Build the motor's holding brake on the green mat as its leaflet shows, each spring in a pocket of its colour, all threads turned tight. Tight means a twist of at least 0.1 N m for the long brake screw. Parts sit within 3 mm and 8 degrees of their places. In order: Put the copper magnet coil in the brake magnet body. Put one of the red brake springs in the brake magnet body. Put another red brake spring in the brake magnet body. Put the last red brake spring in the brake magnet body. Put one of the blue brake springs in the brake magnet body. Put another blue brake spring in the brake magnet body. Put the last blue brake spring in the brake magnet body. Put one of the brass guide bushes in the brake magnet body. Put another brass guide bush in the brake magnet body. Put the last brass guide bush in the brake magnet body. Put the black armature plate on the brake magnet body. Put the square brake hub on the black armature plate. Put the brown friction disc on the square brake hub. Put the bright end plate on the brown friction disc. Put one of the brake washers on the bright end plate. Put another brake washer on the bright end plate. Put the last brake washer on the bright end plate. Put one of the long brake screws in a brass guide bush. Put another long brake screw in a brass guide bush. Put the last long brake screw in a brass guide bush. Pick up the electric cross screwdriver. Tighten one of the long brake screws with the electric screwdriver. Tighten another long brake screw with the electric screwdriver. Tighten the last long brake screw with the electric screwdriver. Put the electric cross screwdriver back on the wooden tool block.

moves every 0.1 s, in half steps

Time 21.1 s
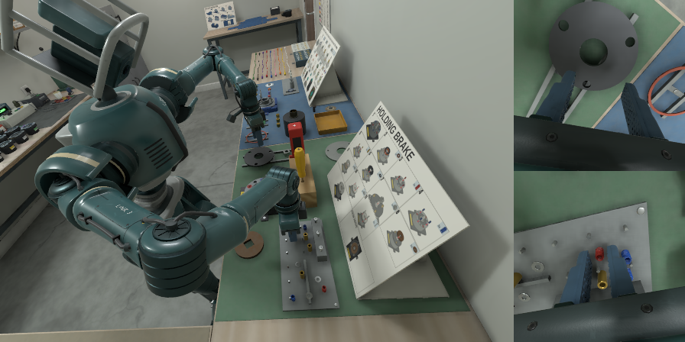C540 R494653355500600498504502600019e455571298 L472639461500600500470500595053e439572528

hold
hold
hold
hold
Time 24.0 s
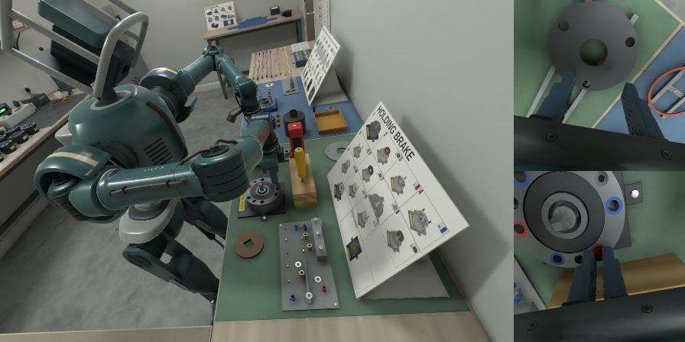C540 R486643405501600499504501600009e469568334 L472639461500600500470500595053e439571528

hold
hold
R500510500
R500518500
R500514500
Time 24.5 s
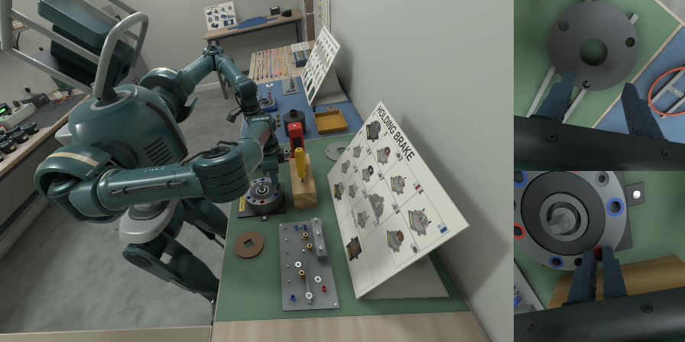C540 R486645405501600499504501600009e469569335 L472639461500600500470500595053e439571528

R500506500500500500510
hold
hold
hold
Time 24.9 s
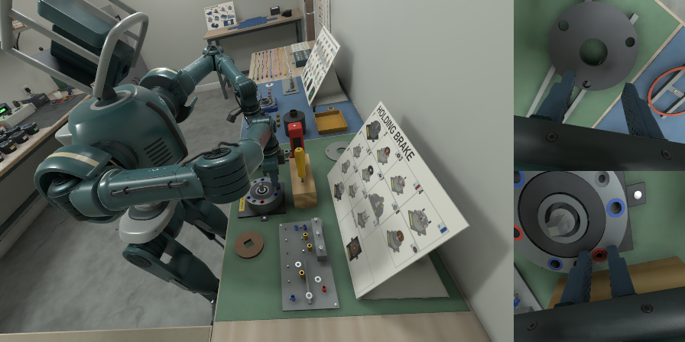C540 R486645405501600499504501600019e469570335 L472639461500600500470500595053e439571528

R500498500
R500486500
R501474494
R502474463
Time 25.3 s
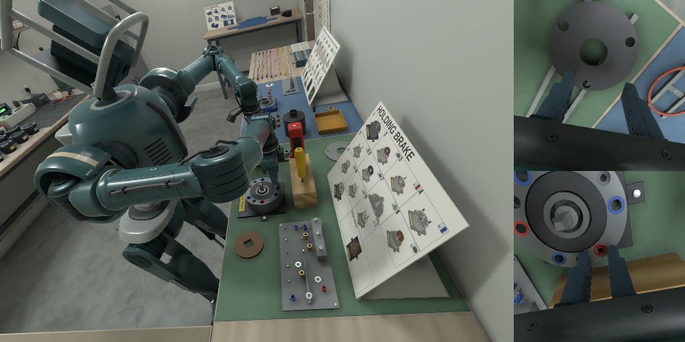C540 R486642403501600499504501600019e469568334 L472639461500600500470500595053e439571528

R504482431
R506492408
R507500397e471486411
R506504392
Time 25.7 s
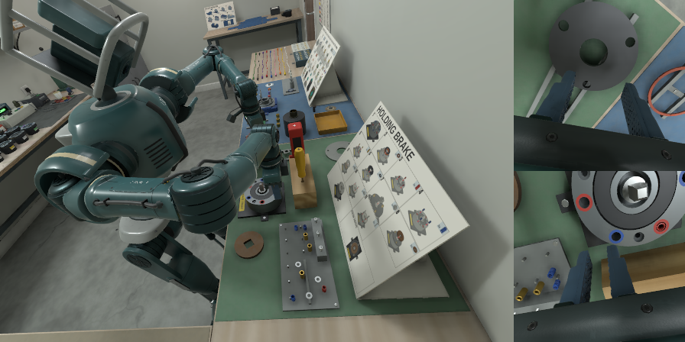C540 R488640383501600499504501600019e464565317 L472640461500600500470500595053e439572528

R509504392
R514504391
R519504394
R525504395
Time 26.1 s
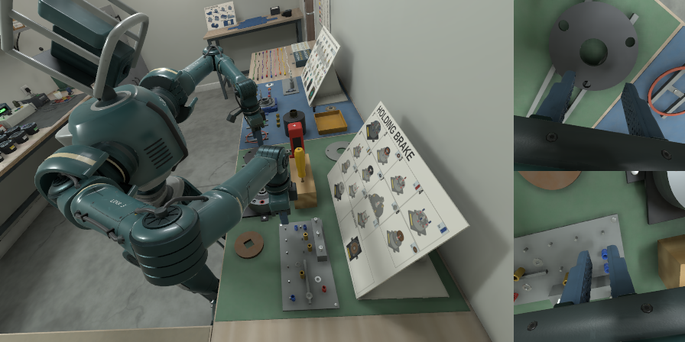C540 R491641359501600500504500600019e455565299 L472639461500600500470500595053e439572528

R532504395
R537504398
R541504400e466498464
R541504400
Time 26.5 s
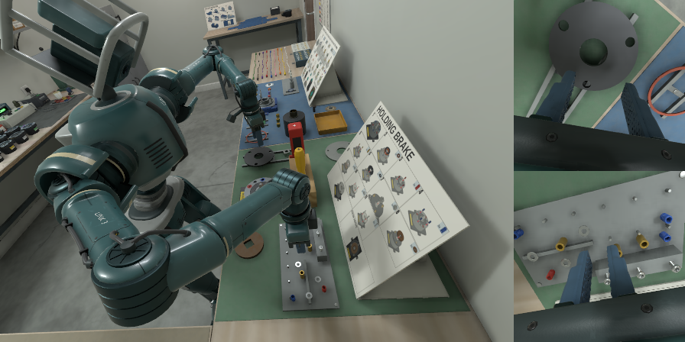C540 R498642340500600500504500600019e447566289 L472639461500600500470500595053e439572528

R541502404
R536504415
R529502430
R519502451
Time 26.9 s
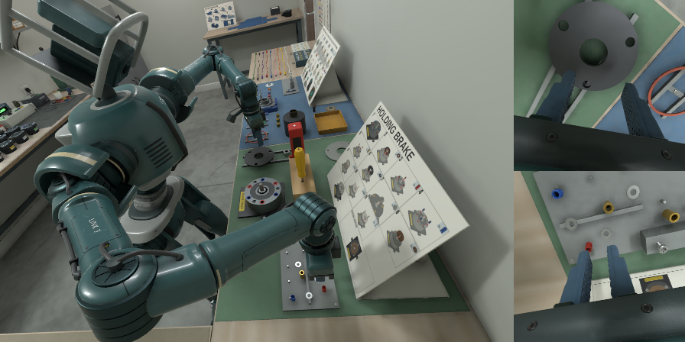C540 R506643320500600500504500600019e443568285 L472639461500600500470500595053e439571528

R512500470
R506500487
hold
hold
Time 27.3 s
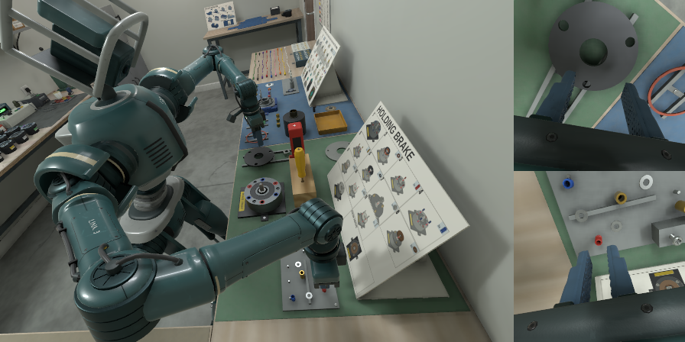C540 R508643317500600500504500600019e443568284 L472639461500600500470500595053e439571528

R500510500
R500522500
R499536497
R498542499
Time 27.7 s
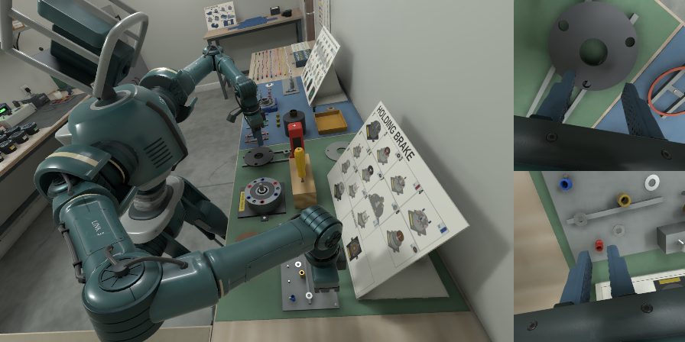C540 R508647317500600500504500600019e443570285 L472639461500600500470500595053e439571528

R500536500
R500524500
hold
hold
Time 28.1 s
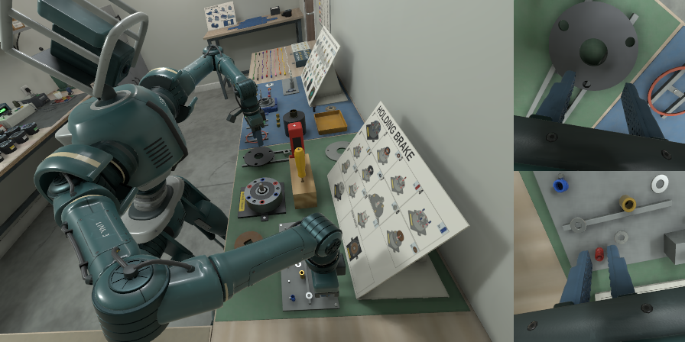C540 R507653317500600500504500600019e444573285 L472639461500600500470500595053e439571528

R500500500
hold
R500500500500500500481
hold
hold
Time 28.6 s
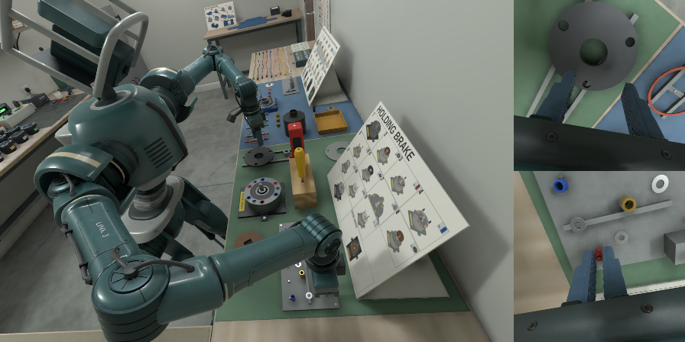C540 R507653317500600500504500600009e444573285 L472639461500600500470500595053e439571528

hold
hold
R500494500
R500488500
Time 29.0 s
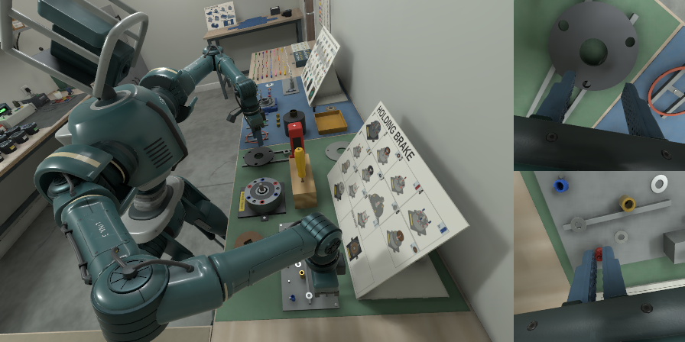C540 R507652317500600500504500600009e444573285 L472639461500600500470500595053e439571528

R500474500
R498464504
R489460524
R476464551e503476504
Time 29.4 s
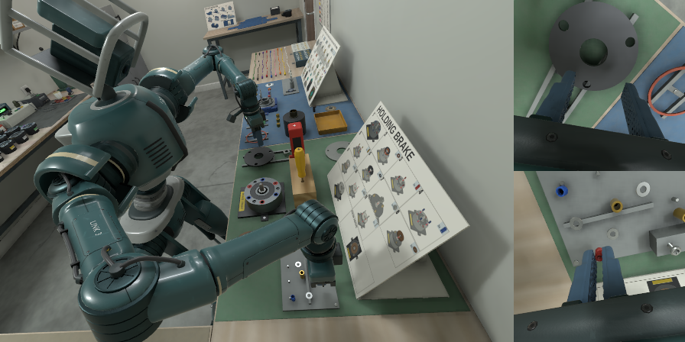C540 R506645319500600500504500600009e443570284 L472639461500600500470500595053e439571528

R464476576e507478508
R457488592e516482517
R453494600
R450494600
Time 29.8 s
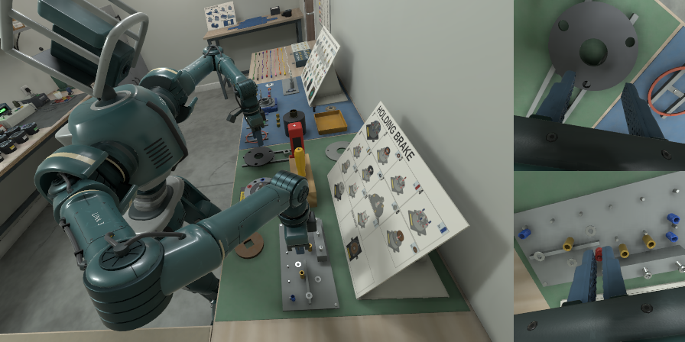C540 R497642338501600499504501600009e446565288 L472640461500600500470500595053e439572528

R451494599
R451494599501502503500
R453494600
R453492600502500501500
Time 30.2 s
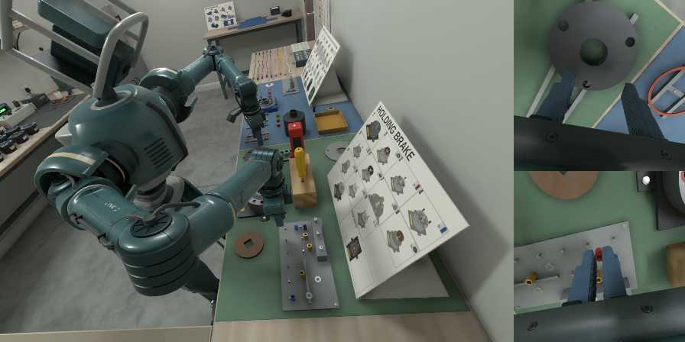C540 R487640359500600499505501600009e453564296 L472639461500600500470500595053e439571528

R451494599
R453494595e540492565
R461494583e534490560
R468496567e526494557
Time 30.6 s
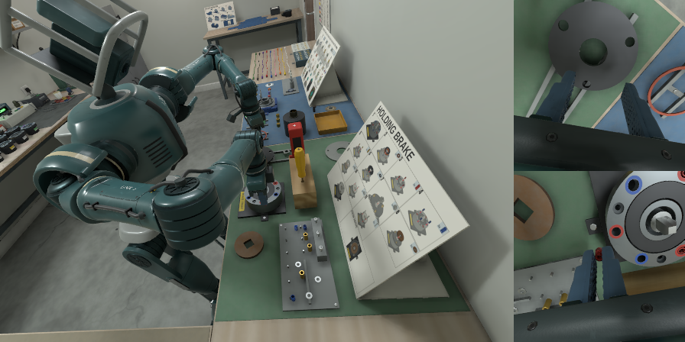C540 R476639381500600499504501600009e461563309 L472640461500600500470500595053e439571528

R480504543
R490508522
R497506507
R499502502
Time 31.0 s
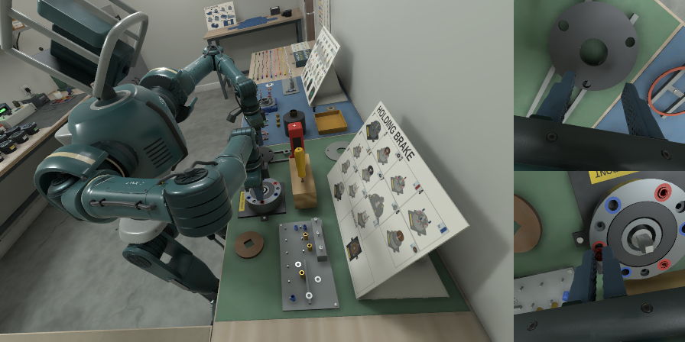C540 R474640386500600499504501600009e463563315 L472639461500600500470500595053e439571528

hold
hold
R500506500
R500514500
R500514500
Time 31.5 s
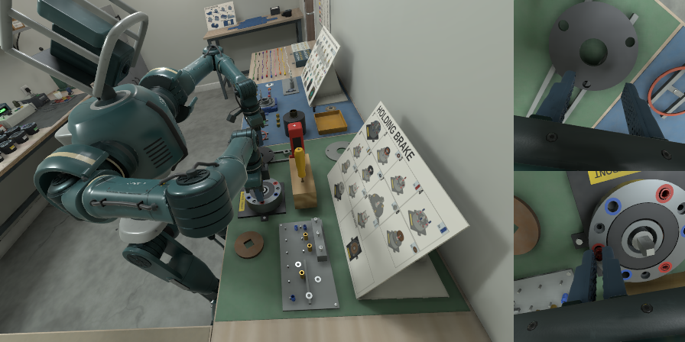C540 R474641386500600499504501600009e464564315 L472639461500600500470500595053e439571528

R501510498
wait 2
R501502498
R501498498
hold
R500500500
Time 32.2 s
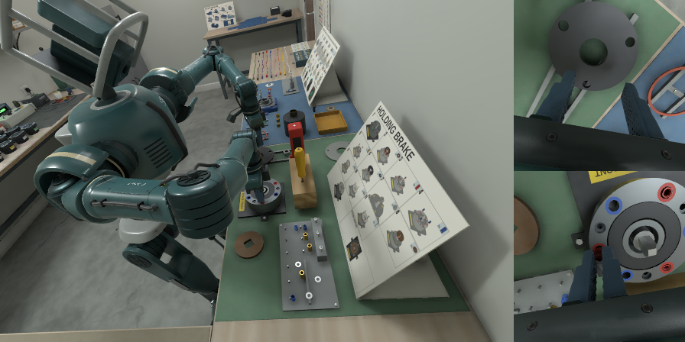C540 R474642386500600499504501600009e464565315 L472639461500600500470500595053e439571528

R500502500
R500504500
hold
hold
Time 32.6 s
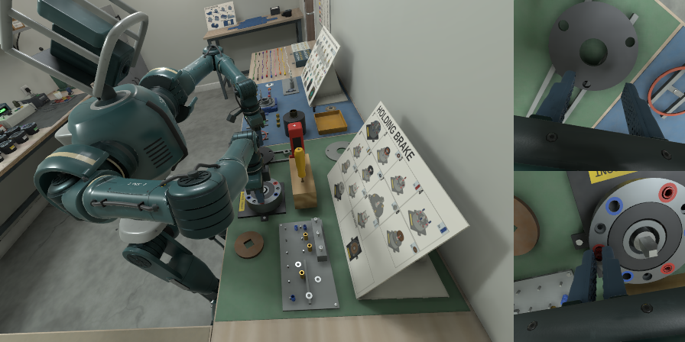C540 R474643386500600499504501600009e464565315 L472639461500600500470500595053e439571528

hold
R500510500
R500518500
R500514500
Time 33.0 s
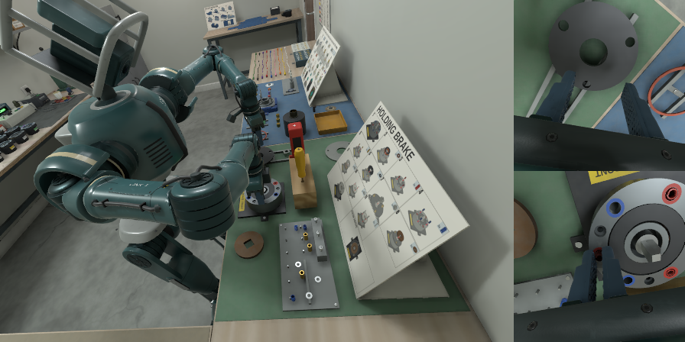C540 R474645385500600499504501600009e464566315 L472639461500600500470500595053e439571528

R500504500500500500510
hold
R500500500
hold
R500498500
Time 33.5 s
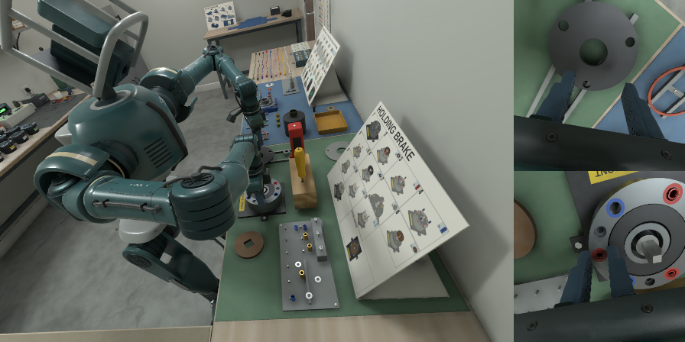C540 R474645385500600499504501600019e464566315 L472639461500600500470500595053e439571528

R501486498
R507474494
R526478473
R548488450
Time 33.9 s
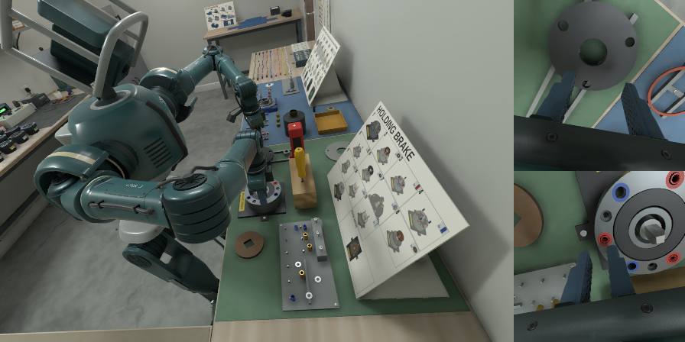C540 R478641382500600499504501600019e463564313 L472639461500600500470500595053e439571528

R565500431
R573508426
R565512431
R552508445
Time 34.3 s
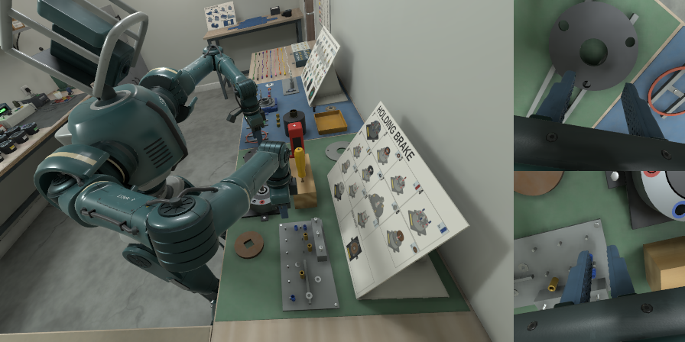C540 R492642367499600500504500600019e458566304 L472639461500600500470500595053e439571528

R538504462501500498500
R524502478
R511502490
hold
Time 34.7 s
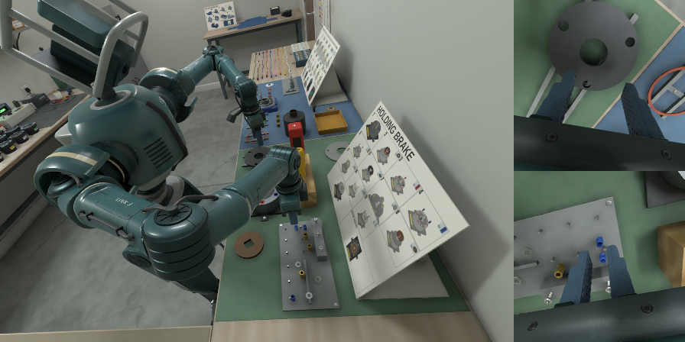C540 R497643362500600500504500600019e457567302 L472639461500600500470500595053e439571528

R500500500
hold
R500502500
R502510501498500499500
R502522501
R502534501
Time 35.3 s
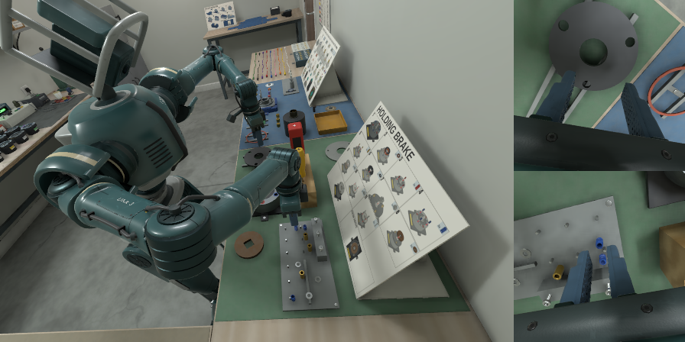C540 R497645363500600499504501600019e458568302 L472639461500600500470500595053e439571528

R502542501
R500534500e506512510
R500522500
R500508500498500499500
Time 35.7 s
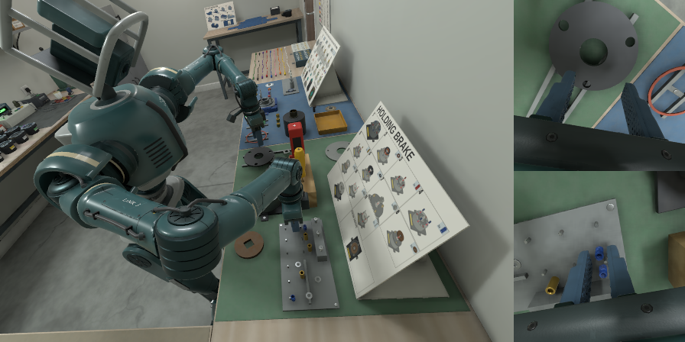C540 R497652363500600499504501600019e459571304 L472639461500600500470500595053e439571528

R500504500
hold
hold
R500500500500500500481
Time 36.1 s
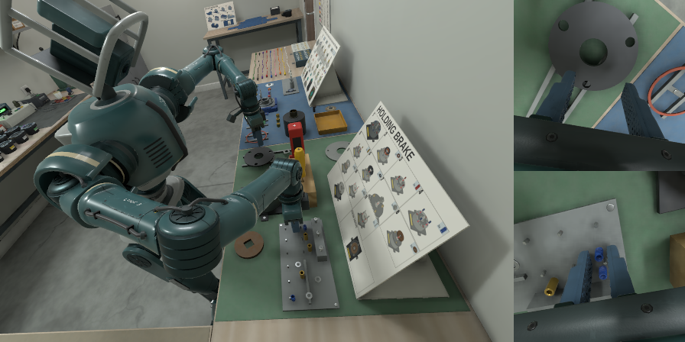C540 R497653363501600498504502600019e459571304 L472639461500600500470500595053e439571528

hold
hold
hold
R500498500
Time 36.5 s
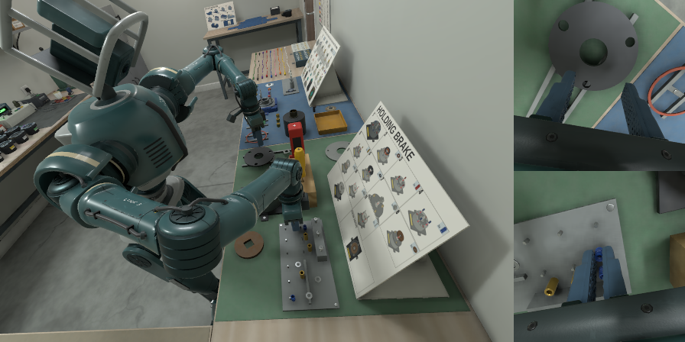C540 R497653363501600498504502600009e459571304 L472639461500600500470500595053e439571528

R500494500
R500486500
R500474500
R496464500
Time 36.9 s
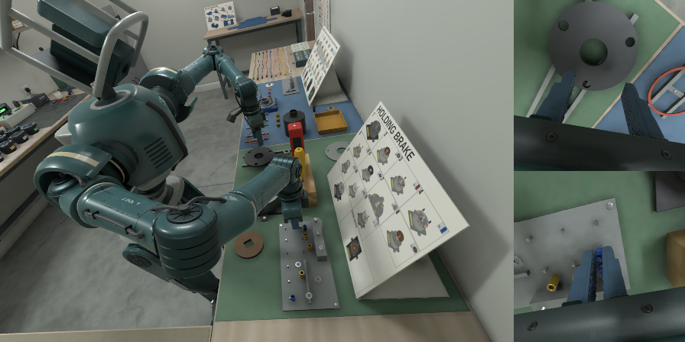C540 R497651363501600498504502600009e459570304 L472639461500600500470500595053e439571528

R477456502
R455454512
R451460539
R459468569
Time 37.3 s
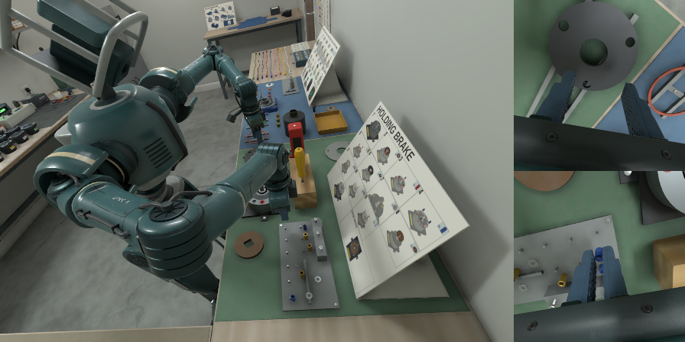C540 R490640366501600498504502600010e457565302 L472639461500600500470500595053e439571528

R466474590
R471474599e533482571
R473474600502500501500e530482576
R471474599
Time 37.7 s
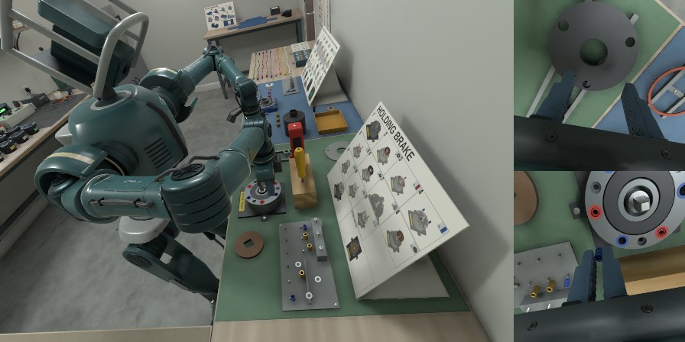C540 R482635387501600498504502600009e464561317 L472639461500600500470500595053e439571528

R472474597
R474478592
R479496578
R483516559
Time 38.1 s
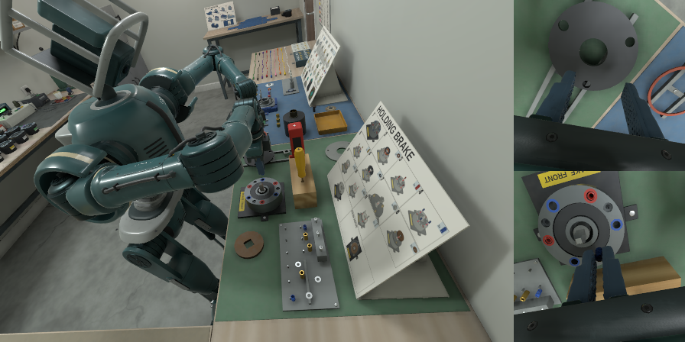C540 R476631407501600498504502600009e468560334 L472639461500600500470500595053e439571528

R490534535
R496544518
R497540505
R500528500
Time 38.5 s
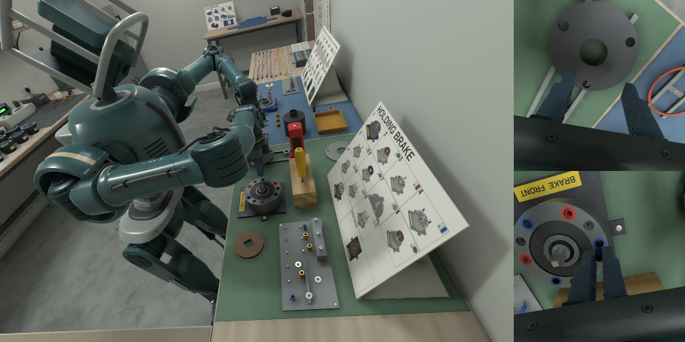C540 R475639412501600499504501600009e469565340 L472639461500600500470500595053e439571528

R500514500
R500504500
hold
hold
R500504500
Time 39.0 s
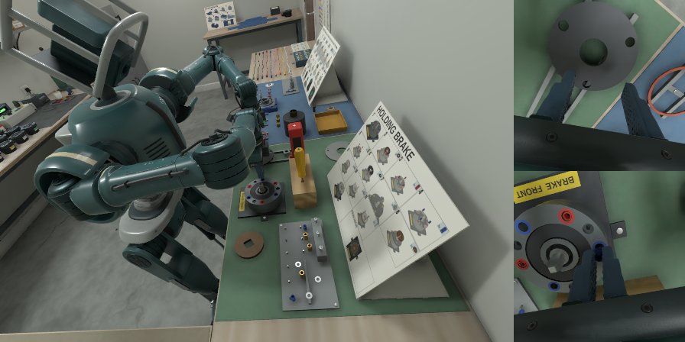C540 R475641412501600499504501600009e469566340 L472639461500600500470500595053e439571528

R497508501
R497510501
R500508500
R500506500
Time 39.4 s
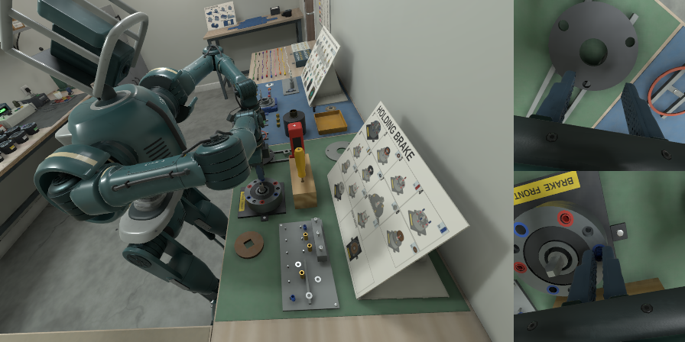C540 R475642412501600499504501600009e469567340 L472639461500600500470500595053e439571528

hold
hold
hold
R500508500
R500516500
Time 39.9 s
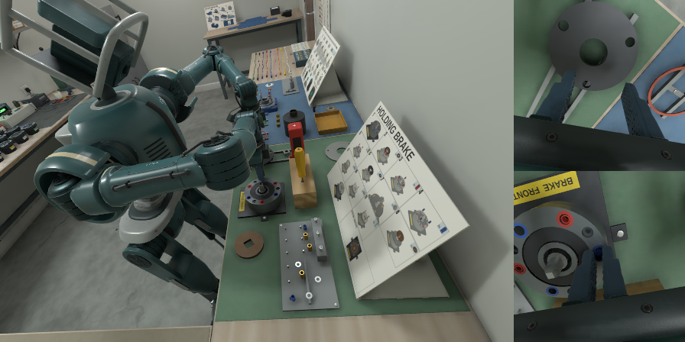C540 R475643412501600499504501600009e469567340 L472639461500600500470500595053e439571528

R500514500
R500506500500500500510
R500502500
hold
